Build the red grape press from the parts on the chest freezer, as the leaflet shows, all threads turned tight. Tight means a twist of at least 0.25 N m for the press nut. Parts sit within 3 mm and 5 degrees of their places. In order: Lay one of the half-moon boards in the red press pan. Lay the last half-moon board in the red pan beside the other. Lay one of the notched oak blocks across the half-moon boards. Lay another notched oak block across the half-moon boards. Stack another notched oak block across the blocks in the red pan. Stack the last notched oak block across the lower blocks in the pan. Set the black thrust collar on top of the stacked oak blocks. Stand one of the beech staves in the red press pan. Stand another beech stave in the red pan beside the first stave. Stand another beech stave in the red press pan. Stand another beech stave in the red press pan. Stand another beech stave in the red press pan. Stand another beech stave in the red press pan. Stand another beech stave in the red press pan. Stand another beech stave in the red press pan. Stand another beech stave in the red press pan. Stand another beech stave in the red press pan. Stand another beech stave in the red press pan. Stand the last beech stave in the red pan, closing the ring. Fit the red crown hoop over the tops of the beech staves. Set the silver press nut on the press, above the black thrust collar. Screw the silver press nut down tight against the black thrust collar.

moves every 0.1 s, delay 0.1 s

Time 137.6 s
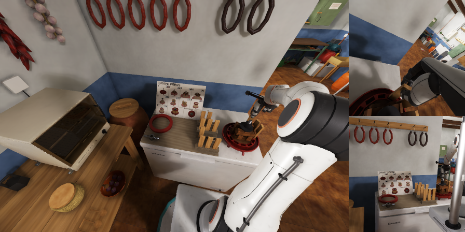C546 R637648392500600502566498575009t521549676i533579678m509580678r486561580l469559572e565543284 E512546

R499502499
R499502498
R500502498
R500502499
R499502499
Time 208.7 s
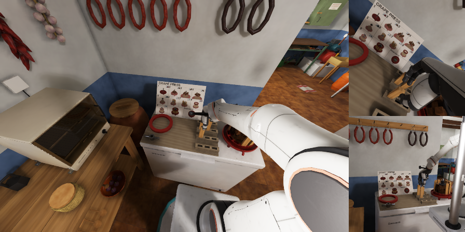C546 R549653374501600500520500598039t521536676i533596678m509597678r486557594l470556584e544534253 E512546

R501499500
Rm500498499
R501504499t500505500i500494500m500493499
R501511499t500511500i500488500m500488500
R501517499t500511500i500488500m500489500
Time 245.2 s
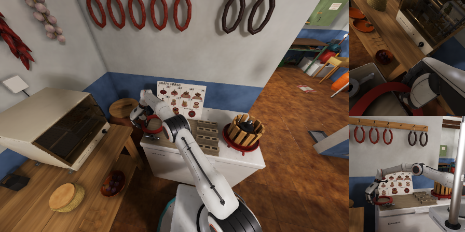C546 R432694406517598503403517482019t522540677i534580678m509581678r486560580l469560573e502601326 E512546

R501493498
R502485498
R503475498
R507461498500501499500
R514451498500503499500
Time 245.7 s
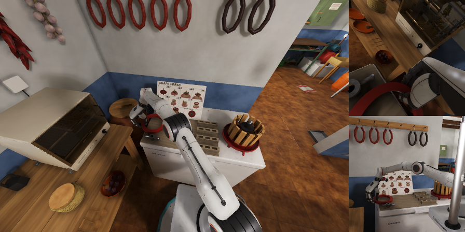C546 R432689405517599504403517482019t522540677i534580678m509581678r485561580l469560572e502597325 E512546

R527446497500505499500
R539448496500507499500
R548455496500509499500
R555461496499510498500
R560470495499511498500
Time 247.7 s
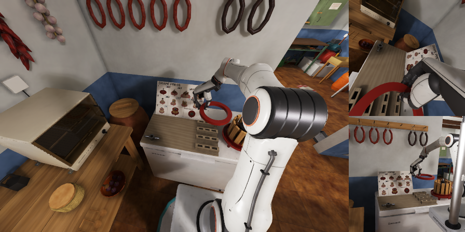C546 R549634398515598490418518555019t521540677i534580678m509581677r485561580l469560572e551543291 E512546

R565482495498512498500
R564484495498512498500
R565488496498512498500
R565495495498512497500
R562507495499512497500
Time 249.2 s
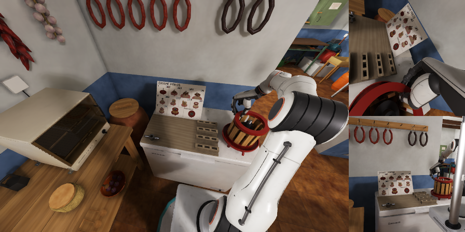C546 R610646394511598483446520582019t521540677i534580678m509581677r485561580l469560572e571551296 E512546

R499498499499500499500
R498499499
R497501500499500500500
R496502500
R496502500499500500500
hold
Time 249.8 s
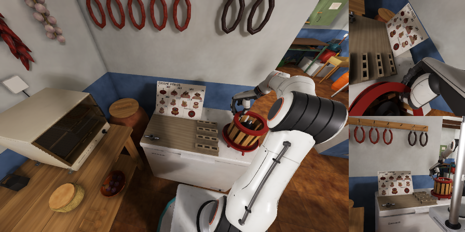C546 R609647394511598482446521582019t521540677i534580678m509581677r485561580l469560572e571551296 E512546

R499500499
R500500499
R500501499
R500502499
R499503499
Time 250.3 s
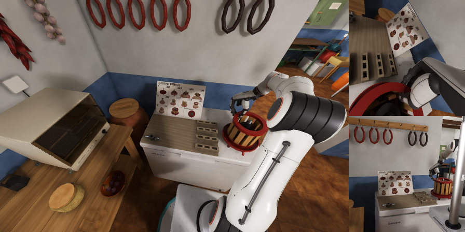C546 R609648395510598482446520582019t521540677i534580678m509581677r485561580l469560572e571551297 E512546

R499504499
R499504499
R500504499
R500503499
R500504499
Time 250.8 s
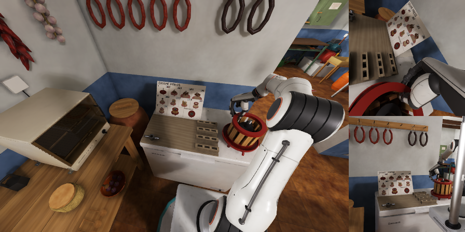C546 R609651395510598482446521582019t521540677i534580678m509581677r485561580l469560572e572552297 E512546

R499504499
R499503498
R499501498
hold
hold
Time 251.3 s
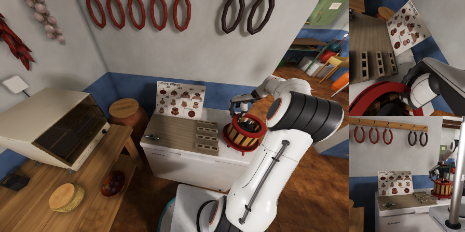C546 R609653395510598482446520582019t521540677i534580678m509581677r485561580l469560572e572552298 E512546

R500498499
hold
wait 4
R499499499500500500500t503524493i498489496m499490496
R499498499t500504499i500498499m500498499
Rt500499500i500501500m500501500
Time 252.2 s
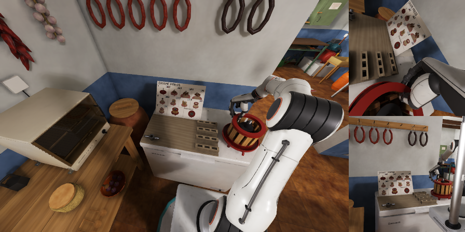C546 R609653395510598483446520582019t521540677i534580678m509581677r485561580l469560572e572552298 E512546

Rt500499500i500502500m500502500
Rt500499500i500502500m500502500
Rt500499500i500502500m500502500
Rt500495500i499510500m500509500r500498503l501498503
R499498499t500492499i500516500m500514500r501496505l501497504
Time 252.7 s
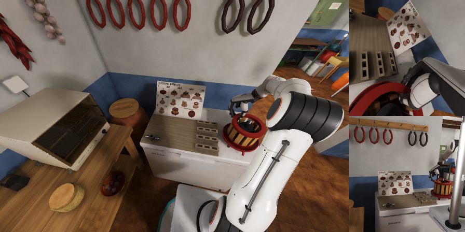C546 R609653395510598482446520582025t521537677i534583678m509584678r485561580l469560572e572552298 E512546

R498491498t500489499i500519499m500518500r500497509l501497508
R495482498t500488499i500517499m500517500r500500506l500499505
R485477497500502500500t500493500i500510500r500500504l500499504
R471477496501504501500t500499500r500500503l500500502
R455488493502506501500r500500503l501500502
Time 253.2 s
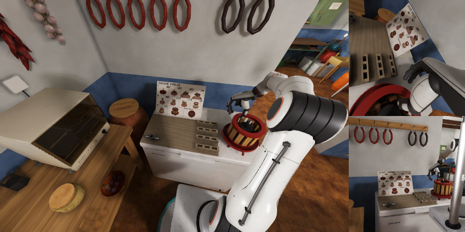C546 R606647394510598482447520583063t521523676i534607678m509607678r486558589l469556580e569550295 E512546

R445501491502508501500r500500503l501500502
R440510491502509501500r500500503l501500502
R439513491502509501500r500499502l500500502
R439514491502509501500
R441514491503508501500
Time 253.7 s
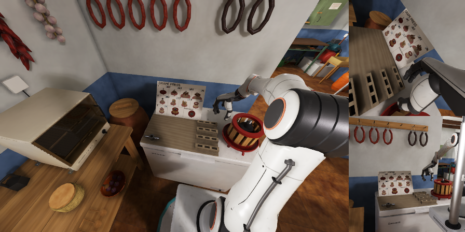C546 R577647390506599484460517590062t521524676i534608678m509608678r486558593l470556583e556541283 E512546

R440514491503508502500
R440514490503508502500
R439515490503509501500
R440514491503509501500
R445513492503507501500
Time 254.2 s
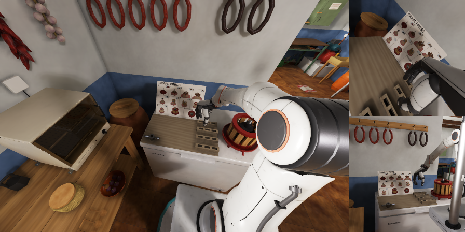C546 R544656386503599487476513596062t521524676i534608678m509608678r486557594l469556584e546537274 E512546

R453511493503506501500
R456510493502506502500
R459509493502506502500
R461509494502506501500
R462509494502506501500
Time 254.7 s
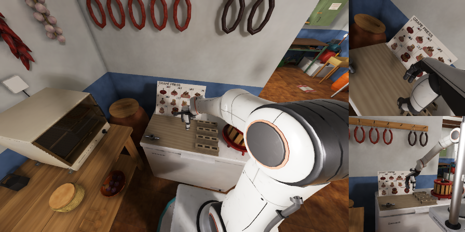C546 R518663383501600491488509599062t521524676i534608678m509608678r486557594l469556584e540536272 E512546

R462509494501506501500
R462509493501505501500
R459510493502506501500
R454511493502507501500
R447513492502508501500
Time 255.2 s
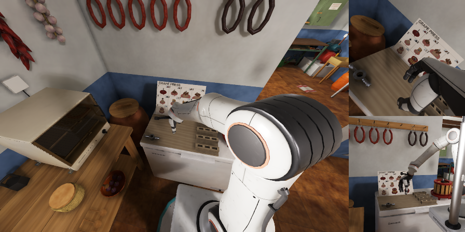C546 R497668380500600494499506600062t521524676i534608678m509608678r486557594l469556584e534538276 E512546

R442514491502508500500
R441516490503508500500
R445517491503508501500
R453518492502507501500
R467518495501504501500
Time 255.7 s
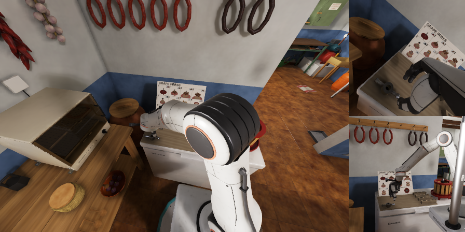C546 R467677376501600498515501599062t521524676i534608678m509608678r486557594l469556584e517544283 E512546

R483516497500502501500
R494509498500501501500
hold
R501499499
hold
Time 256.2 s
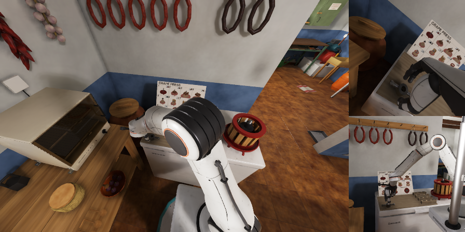C546 R457683374500600499520501598062t521524676i534608678m509608678r486557594l469556584e509549287 E512546

hold
hold
R504505501500501500500
R506512503
R505516503500501501500
R502515501
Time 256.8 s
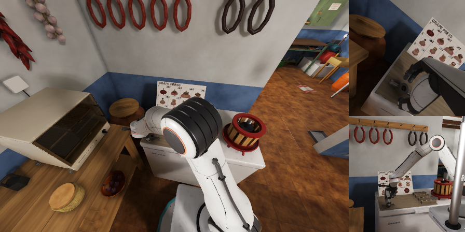C546 R458687375500600499521501598062t521524676i534608678m509608678r486557594l469556584e508550288 E512546

R501510499
R501505498501500500500
R500501499
hold
hold
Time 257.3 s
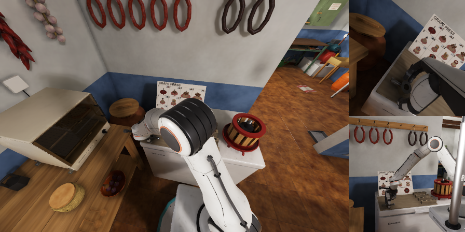C546 R458691376499600500521500598062t521524676i534608678m509608678r486557594l469556584e506552290 E512546

R501499499
Rt500503500i500497500m500498500
Rt500505500i500495500m500495500
Ri500495500
Rt500504500i500495500m500495500
Rt500503500i500495500m500495500
Rt500503500i500495500m500495500
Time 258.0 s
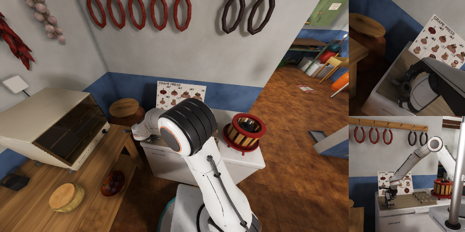C546 R458691376500600500521500598052t521529676i534602678m509603678r486557594l469556584e506552290 E512546

Rt500504500i500495500m500495500
Rt500504500i500495500m500495500
Rt500504500i500495500m500495500
Rt500504500i500495500m500495500
Rt500504500i500499500m500495500
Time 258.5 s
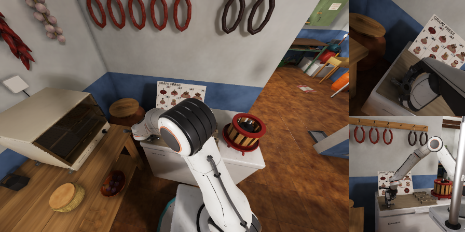C546 R458691376499600500521500598039t521534676i534594678m509595678r486557594l469556584e506552290 E512546

Rt500501500i500498500m499500500
Rt501513497i499492498m500495498r500500498l501500499
Rt502526493i498486496m499489495r500500496l501501496
Rt503535489i497481494m499484493r500500496
Rr500500496l501501496
Rt504535489i497480494m500483494r500500496l501501497
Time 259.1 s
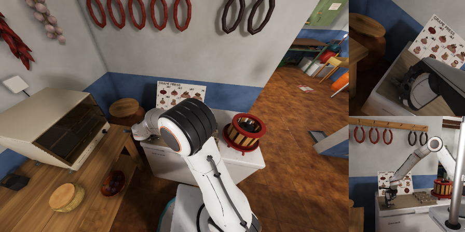C546 R458691376500600500521500598033t521538676i534592678m508592677r486557590l470557581e506552290 E512546

Rm500484494r500501496l501501497
Rr500501496l500501497
R501498499
R505491499r500501496l500501497
R511483499
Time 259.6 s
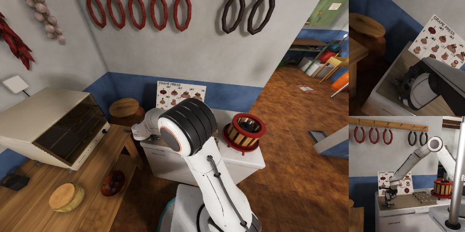C546 R458691375499600500521500598032t521538676i534592678m508591677r486558584l470558576e506552290 E512546

R525476500r500501497l500501497
R540474499r499502498
R553475499
R560476499
R562477499500500499500t503535488r500502499
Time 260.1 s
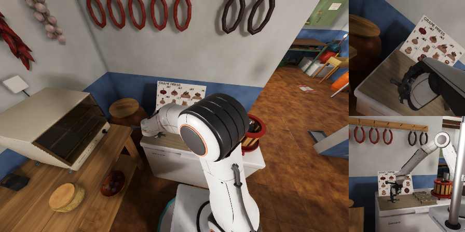C546 R474681375499600500521500598032t521538676i534592678m508591677r486560580l469560573e519544284 E512546

R560477499
R560478499
R560478499
R562477499
R561477499
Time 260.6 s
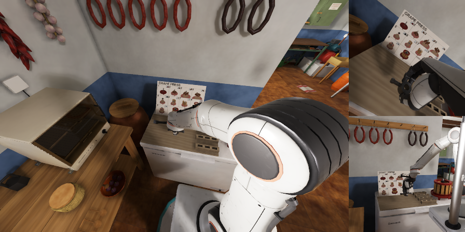C546 R507669375499600500521500598032t521538676i534592678m508592677r486561580l469560572e536536270 E512546

R561478499
R561477499
R557478499
R552480499500500498500
R550481499
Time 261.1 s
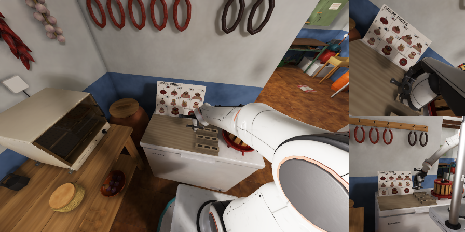C546 R538658375498600500521500598032t521538676i534592678m508592677r486561580l469560572e543534257 E512546

R551481499
R550481499
R554479499
R557479498
R560478499
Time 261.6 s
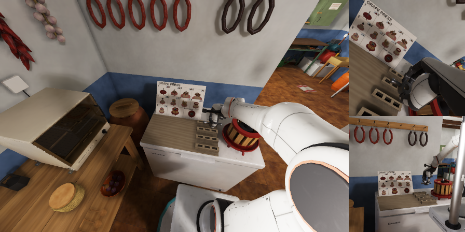C546 R566648375499600500521500598032t521538676i534592678m508592677r486561580l469560572e544534253 E512546

R561478499
R561478498
R560479498499500498500
R560478498
R555481498
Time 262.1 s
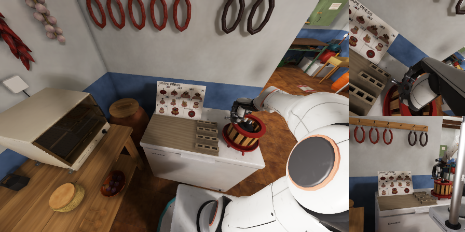C546 R598637375499600500520500598032t520538676i534592678m508592677r486561580l469560572e548534259 E512546

R549487499500500499500
R540494499
R527504499
R511511499t505534489i497480493
R502509499
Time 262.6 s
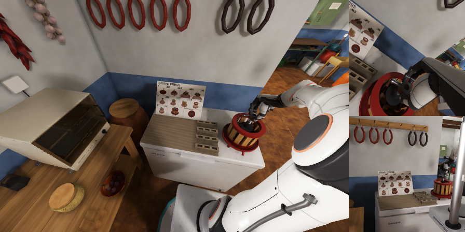C546 R622633374499600500520500598032t520538676i534592678m508592677r486561580l469560572e556536267 E512546

hold
hold
hold
R500498499
R499498499
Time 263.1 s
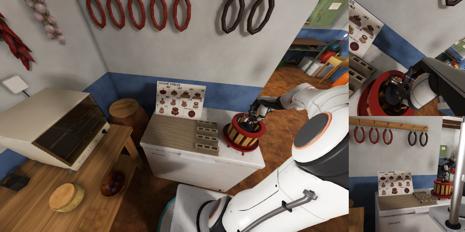C546 R623635374500600500520500598032t521538676i534592678m508591677r486561580l469560572e557536268 E512546

hold
hold
hold
R499500500
R499502501500500499500
R498503501
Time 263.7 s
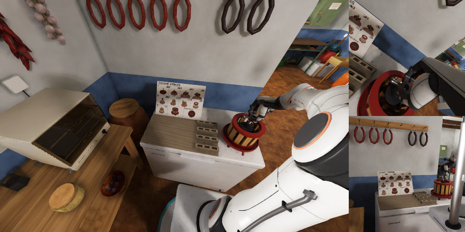C546 R623636375500600500520500598032t521538676i534592678m508591677r486561580l469560572e557536268 E512546

R498502500
R499501499
R500502499
R500504499
R499504498
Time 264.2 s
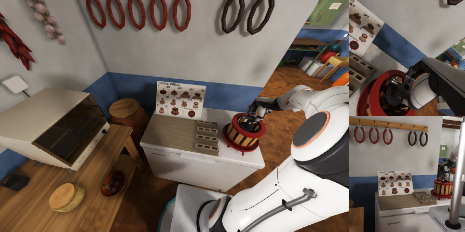C546 R623638375501600500520500598032t521538676i534592678m508591677r486561580l469560572e557537268 E512546

R499504498
R500504499
R499505499
R499498499
hold
